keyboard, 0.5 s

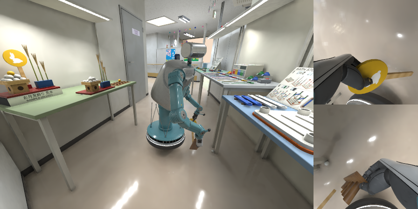R 379 718 867, 15 55 82, -1 83 -56, 8, tips 14 37 124, 20 61 125, 3 60 125. L 464 795 1336, -54 65 -53, -2 -64 -77, 3, tips 16 -37 124, 20 -55 125, 5 -55 125. Base. Camera 1036, -1 37 93, 100 1 0

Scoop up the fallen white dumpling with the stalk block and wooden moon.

R> s3 x8 L> x3
